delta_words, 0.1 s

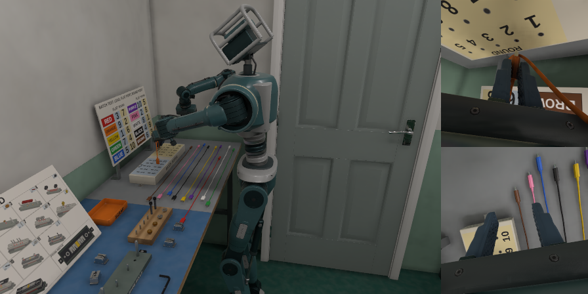R -191 535 1816, 8 93 37, 98 0 -21, 46. L -345 614 1665, -36 75 55, -83 0 -56, 10. Base. Camera 711, 0 36 93, 100 0 0

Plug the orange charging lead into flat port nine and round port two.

L down 6 away 3 close 10 B500500500
